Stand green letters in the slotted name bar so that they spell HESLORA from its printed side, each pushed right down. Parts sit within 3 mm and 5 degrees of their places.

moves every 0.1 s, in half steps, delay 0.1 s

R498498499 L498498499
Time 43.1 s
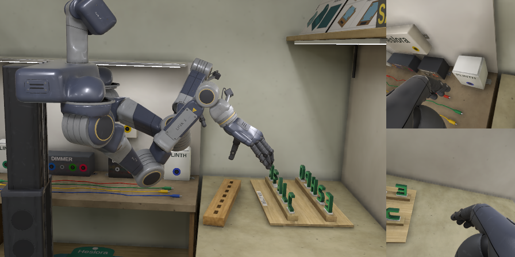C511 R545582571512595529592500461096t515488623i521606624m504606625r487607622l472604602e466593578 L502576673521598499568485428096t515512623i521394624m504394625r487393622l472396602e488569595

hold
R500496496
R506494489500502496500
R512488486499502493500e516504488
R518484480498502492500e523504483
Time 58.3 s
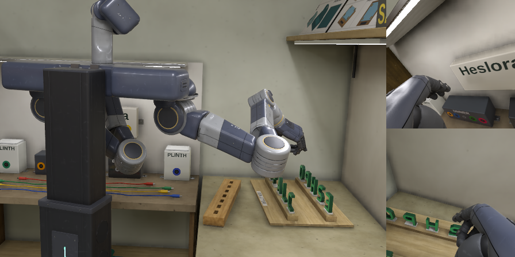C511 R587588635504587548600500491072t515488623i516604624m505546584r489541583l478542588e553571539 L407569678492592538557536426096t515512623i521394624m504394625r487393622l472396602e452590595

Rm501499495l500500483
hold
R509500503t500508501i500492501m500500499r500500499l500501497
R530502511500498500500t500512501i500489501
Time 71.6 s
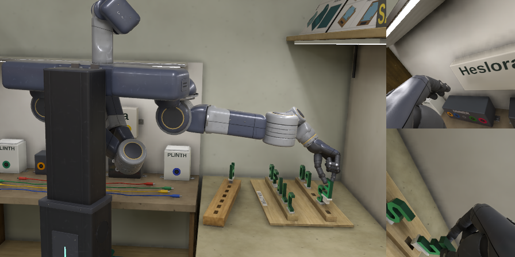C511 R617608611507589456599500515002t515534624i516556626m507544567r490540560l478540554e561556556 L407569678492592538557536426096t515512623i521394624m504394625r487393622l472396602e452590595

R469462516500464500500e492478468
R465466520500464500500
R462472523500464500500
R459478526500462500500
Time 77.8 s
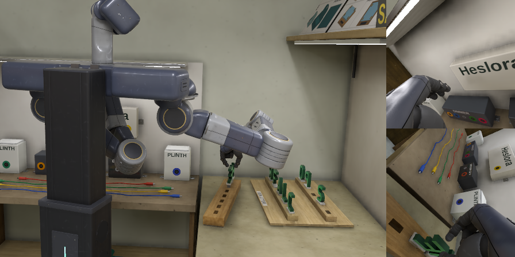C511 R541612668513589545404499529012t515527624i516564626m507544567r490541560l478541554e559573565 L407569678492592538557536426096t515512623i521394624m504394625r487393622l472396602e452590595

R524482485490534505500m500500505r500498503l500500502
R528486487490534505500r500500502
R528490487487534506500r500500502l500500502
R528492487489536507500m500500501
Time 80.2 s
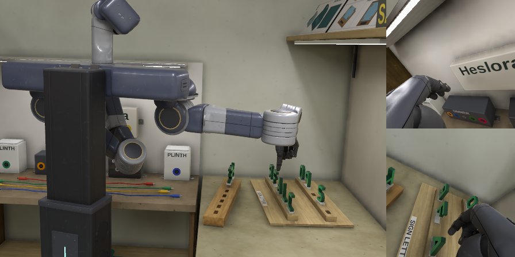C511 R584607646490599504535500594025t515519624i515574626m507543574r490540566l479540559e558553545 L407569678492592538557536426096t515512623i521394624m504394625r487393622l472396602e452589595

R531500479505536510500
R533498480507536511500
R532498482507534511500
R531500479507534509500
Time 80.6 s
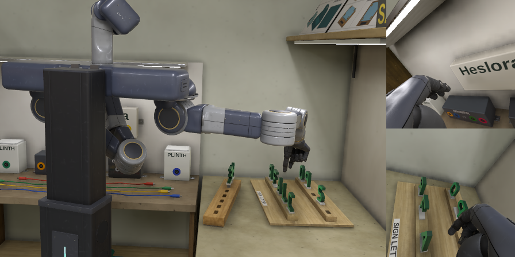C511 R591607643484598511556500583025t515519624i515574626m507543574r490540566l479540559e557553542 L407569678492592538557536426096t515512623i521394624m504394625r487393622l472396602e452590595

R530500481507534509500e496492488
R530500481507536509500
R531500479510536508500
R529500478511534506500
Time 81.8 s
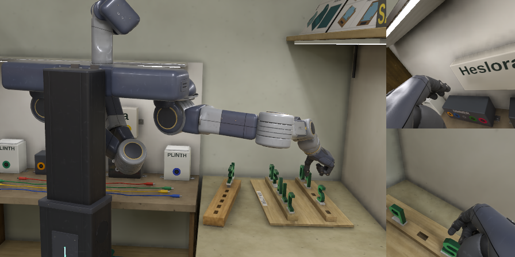C511 R612610632492588546599500517025t515519624i515574626m507543574r490540566l479540559e553553534 L407569678492592538557536426096t515512623i521394624m504394625r487393622l472396602e452590595

R526518482508524501500e498516499
R524524485504514499500
R513516492
R501506496500502500500
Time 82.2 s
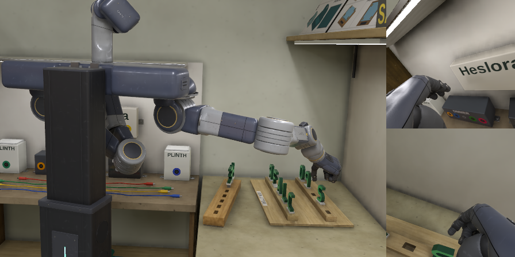C511 R618614628499586551600500502025t515519624i515574626m507543574r490540566l479540559e553557534 L407569678492592538557536426096t515512623i521394624m504394625r487393622l472396602e452589595

R496498499
R496496499
hold
hold
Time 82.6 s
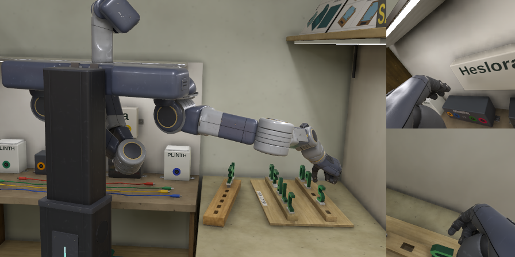C511 R618614628499586551600500502025t515519624i515574626m507543574r490540566l479540559e553557534 L407569678492592538557536426096t515512623i521394624m504394625r487393622l472396602e452590595

R499510504t500505500i500494500
R499524508
R497530509t500505500i500494500
R497526509501502498500t500504500i500494500
R498514506t500504500
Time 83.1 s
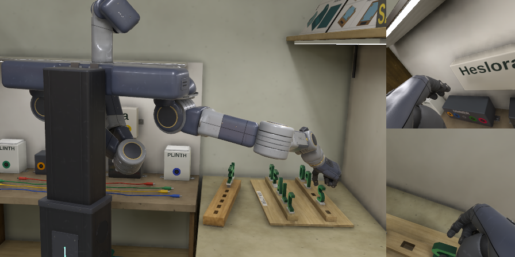C511 R618619630499586551600500501017t515525624i515568626m507543574r490540566l479540559e553562536 L407569678492592538557536426096t515512623i521394624m504394625r487393622l472396602e452590595

R497504501t500501500i500497499
Rt500506499i500493498m500500498r500500498l500500499
Rt500502500i499500500m500500501r499500500l500499500
Rt500503500i500498500
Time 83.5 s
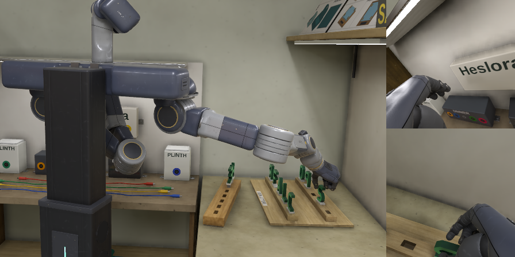C511 R619621631500586552600500501011t515528624i515563625m507543573r490540566l479540559e553563537 L407569678492592538557536426096t515512623i521394624m504394625r487393622l472396602e452590595

Rt500503501i500498501r500500501
Rt500504500i501496500
Rt500505500i501495500
Rt500506500i501495500
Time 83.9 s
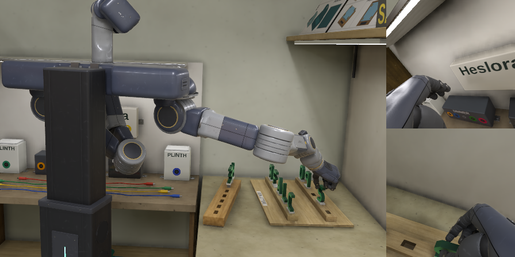C511 R619621631500586552600500501005t515532625i516560626m507543575r490540566l479539559e553563537 L407569678492592538557536426096t515512623i521394624m504394625r487393622l472396602e452590595

Ri500495500
Rt500504499i500496499m500500499
Rt500506497i500494497m500500497r500500497l500501498
R496496499i501495497l501500497
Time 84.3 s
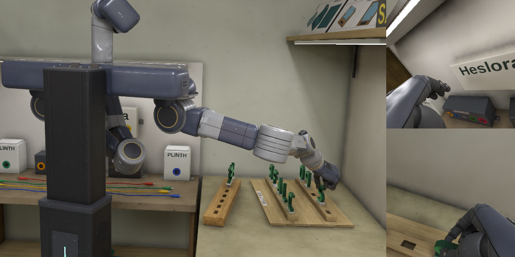C511 R619621631500586552600500501002t515534625i516558626m507543574r490540566l479539559e553563537 L407569678492592538557536426096t515512623i521394624m504394625r487393622l472396602e452590595

R496486499t501509498i502492498m500500497r500500497l501500497e504486501
R498472499i501492498m500500497r500500497l501500498
R496464499
R494456500m500500497r500501498l500501498
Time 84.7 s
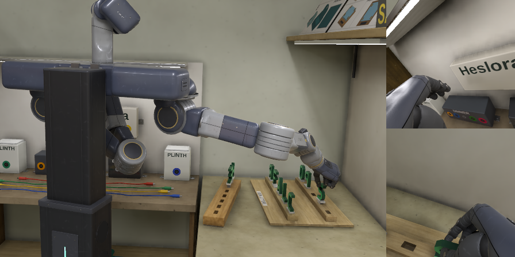C511 R619617631500586552600500501000t515535625i516558626m507544570r490540562l479539556e554559536 L407569678492592538557536426096t515512623i521394624m504394625r487393622l472396602e452590595

R484440503500502500500e501466496
R470426506500504500500e500454494
R444428514500506500500m500500498r499501498l500501499e498460493
R421438520500508500500e498468495
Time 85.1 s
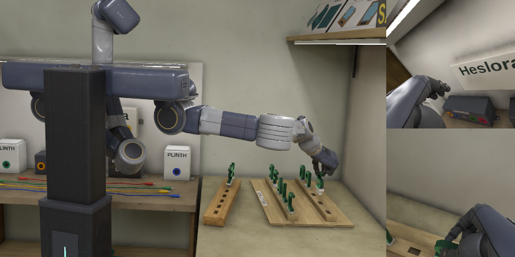C511 R614604632501586551600500498000t515535625i516558626m507544568r490541560l479540554e553551534 L407569678492592538557536426096t515512623i521394624m504394625r487393622l472396602e452589595

R407458524500508500500e500476500
R401478528500508500500e506488513
R398490530500508500500e512496526
R397496531500506500500e516500531
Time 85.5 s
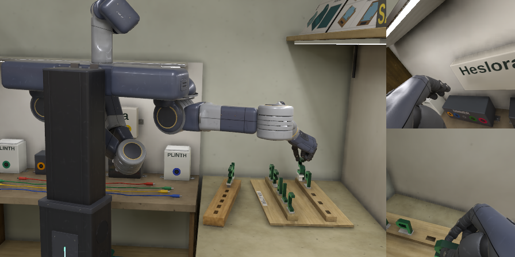C511 R597597637504586551600499493001t515535625i516557626m507544566r490541559l478541553e554548535 L407570678492592538557536426096t515512623i521394624m504394625r487393622l472396602e452590595

R396502529499506502500e520500545
R394510528499508502500e525506556
R396512529500508500500e527510567
R398514530500506500500e525514583
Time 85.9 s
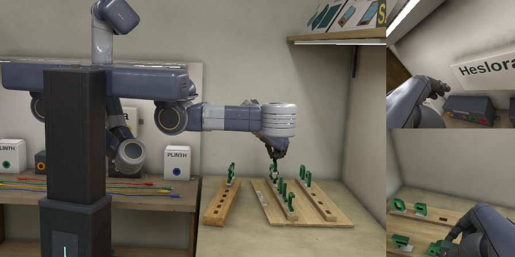C511 R572598644507586551599500486001t515535625i516557626m507544566r490541559l478541553e559549548 L407569678492592538557536426096t515512623i521394624m504394625r487393622l472396602e453590595

R398516530500508500500e525518598
R399518528500508500500e516520610
R401526526499508502500e508530615
R408536525499508502500e498538614
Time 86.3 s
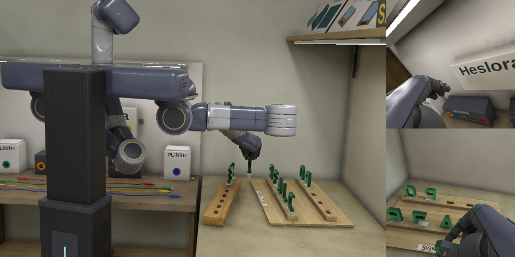C511 R550602651510586551598500481001t515535625i516557626m507544566r490541559l478541553e563553572 L407569678492592538557536426096t515512623i521394624m504394625r487393622l472396602e452590595

R427544519500506500500e490538594
R451546512500504500500
R473542505
R489534500
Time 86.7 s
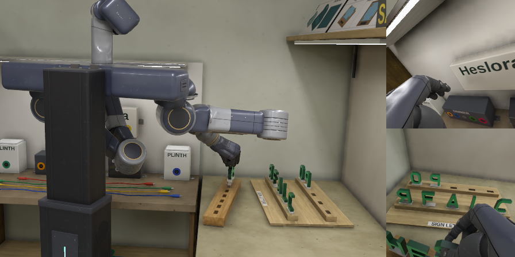C511 R537612655512586550597500477001t515535625i516557626m507544566r490541559l478541553e561561587 L407570678492592538557535426096t515512623i521394624m504394625r487393622l472396602e452590595

R496518499
hold
hold
R496498501498506499500
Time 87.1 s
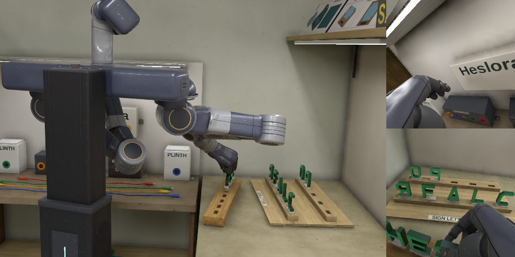C511 R536615655512586550597500477001t515535625i516557626m507544566r490541559l478541553e561563587 L407569678492592538557536426096t515512623i521394624m504394625r487393622l472396602e452590595

R496498501499510497500
R496502501
R496506499
R497508497
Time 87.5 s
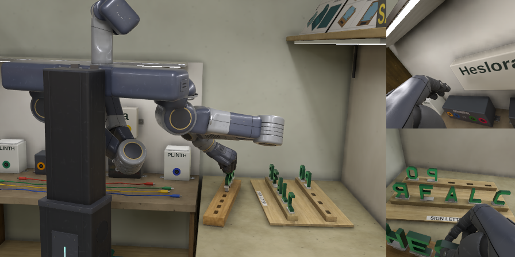C511 R536616655515586549596499472001t515535625i516557626m507544566r490541559l478541553e560564590 L407569678492592538557535426096t515512623i521394624m504394625r487393622l472396602e452590595

R498510499
R498508499
hold
hold
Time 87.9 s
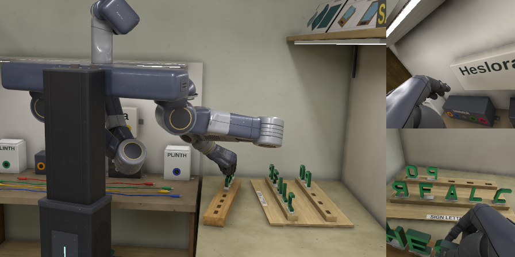C511 R536617655515586549596499472000t516535625i516557626m507544566r490541559l478541553e560565589 L407569678492592538557536426096t515512623i521394624m504394625r487393622l472396602e452590595

Rt500506498i501494498
R498500499t500502500i500498500
R496498499t500499500i500501500e501492504
R499494497t500498500i500502500
R501478496t500497500i500503500
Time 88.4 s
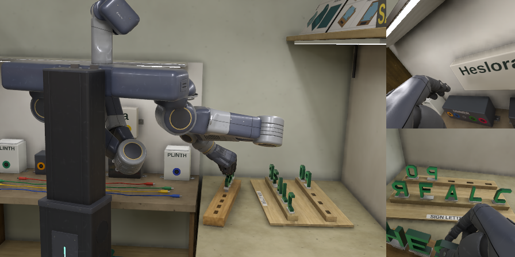C511 R536617655515586549596499472003t515534625i516558626m507544566r490541559l478541553e560565590 L407569678492592538557536426096t515512623i521394624m504394625r487393622l472396602e452590595

R509460493497498501500t500496500i499504500
R534456482495492502500t500490499i499511499m500500502r500500502l500500502
R563462472493488502500t500487499i499514499e518448409
R579474464491486501500t500490499l501498503e511450391
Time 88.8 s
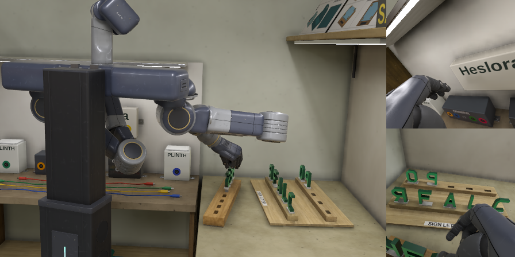C511 R544609652511588546597499477017t515524625i515569625m507544568r490541561l478541555e563557578 L407569678492592538557535426096t515512623i521394624m504394625r487393622l472396602e452590595

R584484460491486501500m499500502r500500502l501498503e500460386
R586492461491486501500t500499500m499500506r500500502e490464390
R588496461491486501500r500500502l500500502e482468400
R586500461491484501500m500500502r500500502l500500502e477474411
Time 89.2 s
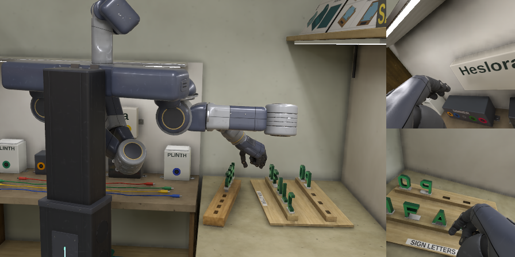C511 R561607644506591542599499487025t515519624i515575625m506543572r490541563l479539557e562550559 L407569678492592538557536426096t515512623i521394624m504394625r487393622l472396602e452590595

R586502461491484501500m500500501r500500502e474482423
R584508462491486501500m500500501r500500502e477486441
R576514466492488499500e482492455
R554524475494492498500r500499501e490506475
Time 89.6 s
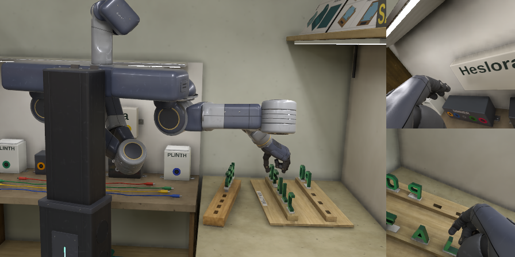C511 R580609636501593536600500498025t515519624i515575625m506543574r490541565l478539559e557546542 L407569678492592538557536426096t515512623i521394624m504394625r487393622l472396602e452590595

R531528485498496499500e496516488
R511518493e499512497
R501504498
hold
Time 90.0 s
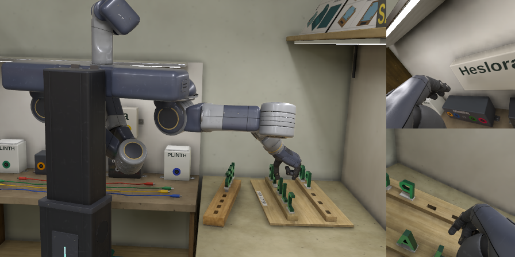C511 R586614633500594534600500501025t515519624i515575625m506543574r490540566l478539559e556547539 L407569678492592538557536426096t515512623i521394624m504394625r487393622l472396602e452590595

hold
R497512501t500504500i500497500
R498528506t500505500i500490500
R499534510500498500500t500505500
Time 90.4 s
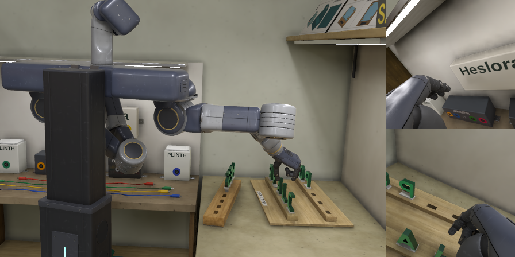C511 R586617634500594534600500501021t515522624i515572625m506543574r490540566l478539559e556550540 L407569678492592538557536426096t515512623i521394624m504394625r487393622l472396602e452590595

R499528508t500504500i500496500
R497516503t500504500i500497500
R496504501t500504500
Rt500502499i501497499
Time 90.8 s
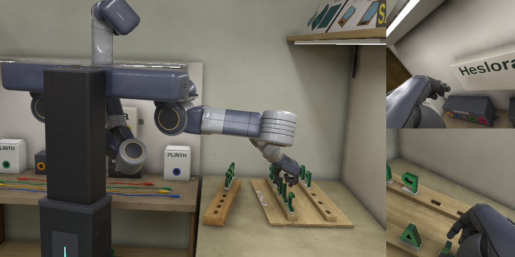C511 R586621635500594534600500502013t515527624i515566625m506543574r490540566l478539559e557553541 L407569678492592538557536426096t515512623i521394624m504394625r487393622l472396602e452590595

Rt500505499i501494499m500500497r500500498l501500498
Rt500501500i500499500m500501500r500501500l501500500
Rm500500501r500500501l500500501
Rt500502501i500498501
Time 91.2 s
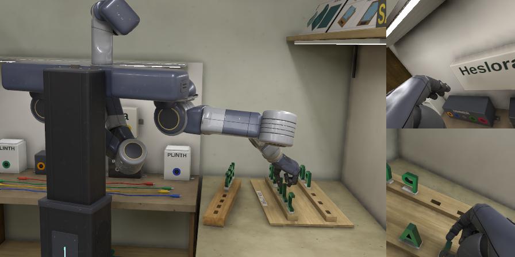C511 R586621635500594534600500501009t515529624i516563625m506544573r490540566l479539559e557553541 L407569678492592538557536426096t515512623i521394624m504394625r487393622l472396602e452590595

Rt500504500
Rt500505500i500496500
Rt499505500i500494500
hold
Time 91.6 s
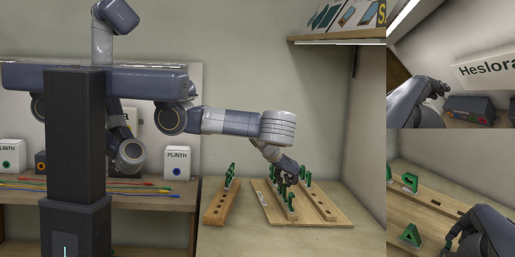C511 R586621635500594534600500501003t515534624i516559626m506543574r490540566l478539560e557553541 L407569678492592538557536426096t515512623i521394624m504394625r487393622l472396602e452590595

Rt499500500
Rt501504498i501496498m500500499r500500499l501500499
Rt501506498i501494498m500500497r500500497l501500497
R498496499t501509498i501494498
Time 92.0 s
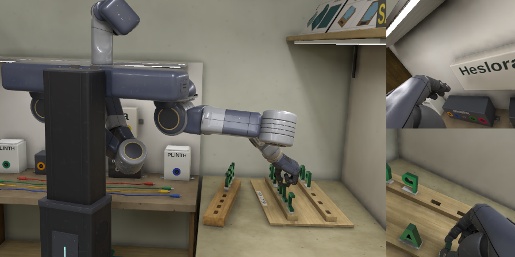C511 R586621635500594534600500501002t515534624i516557626m506543573r490540565l479539559e557553541 L407569678492592538557536426096t515512623i521394624m504394625r487393622l472396602e452590595

R498486499t501508498m500500497r500500497l501500497e501484503
R496472499m500500497r500500497l500500498
R492462499t500506498i501493498m500500497r500500497l500501498
R485458499500502500500
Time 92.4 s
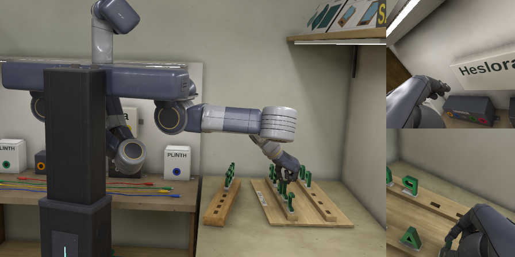C511 R586616635500594534600500502001t515535624i516558626m506544569r490540561l479539555e557549541 L407569678492592538557536426096t515512623i521394624m504394625r487393622l472396602e452590595

R460458505500506500500m500500497r500501498l500501498e504476514
R428460512500510500500e510478531
R404468519500512500500e516490550
R395480522500514500500e522502563
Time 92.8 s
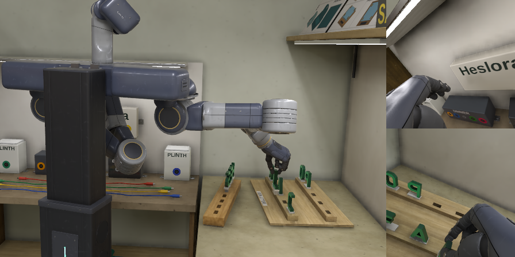C511 R572608638502594534600500495001t515535624i516557626m506544567r490541559l478540554e559545546 L407569678492592538557536426096t515512623i521394624m504394625r487393622l472396602e452590595

R390490522500514500500e523506585
R389496520500514500500e521514601
R391502520500514500500e516522616
R393508521500514500500e506528627
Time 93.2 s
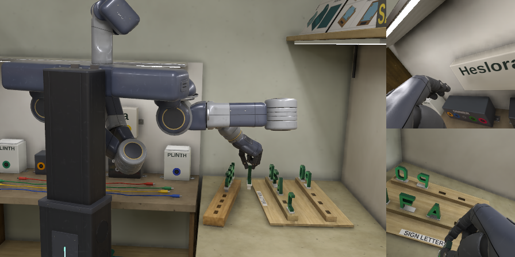C511 R552607642505594534599500485001t515535624i516557626m506544567r490541559l479540554e562547561 L407569678492592538557536426096t515512623i521394624m504394625r487393622l472396602e452590595

R411520517498512499500
R434528513497508501500t502507499i501494498r500501499
R459532507499506502500
R478532501
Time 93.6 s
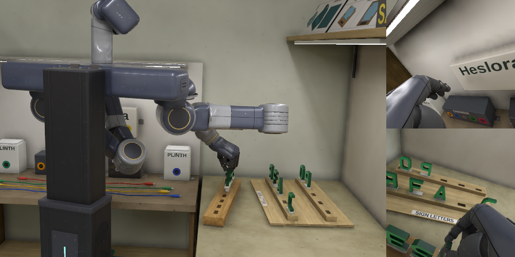C511 R535612646508594533597500478001t515535625i516557626m506544567r490541559l479540553e562554585 L407570678492592538557535426096t515512623i521394624m504394625r487393622l472396602e452590595

R491520497500500500500
hold
hold
hold
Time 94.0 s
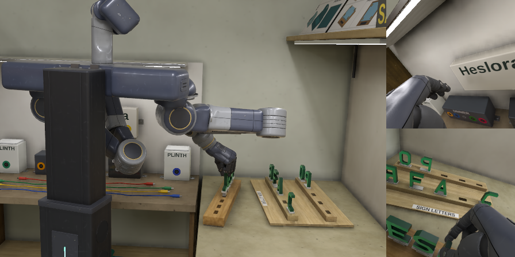C511 R534616646508594533597500477001t516535625i516558626m506544567r490542559l479540553e561558588 L407569678492592538557536426096t515512623i521394624m504394625r487393622l472396602e452590595

R499498502495500502500
R501498503492500506500
R499500502e499492504
R498504499
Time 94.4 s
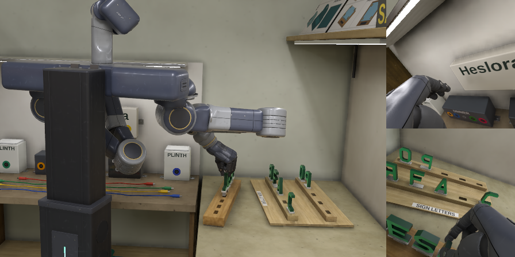C511 R534616646506595529597501477001t516535625i516558626m506544567r490542559l479540553e561558588 L407569678492592538557536426096t515512623i521394624m504394625r487393622l472396602e452590595

R498510499
R498512499
hold
R497504497
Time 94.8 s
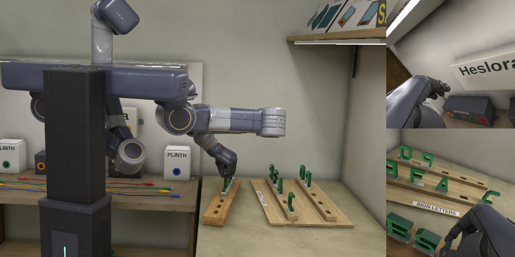C511 R534618646506595530597501477001t516535625i516557626m506544567r490542559l479540553e561558588 L407569678492592538557536426096t515512623i521394624m504394625r487393622l472396602e452590595

R497502497
hold
Rt499505498i500495498
R497500497t500502500i500498500
Rt500499500i500501500
R497498497t500498500i500502500
R499494497t500497500i500503500
R501476503t500496500i499504500
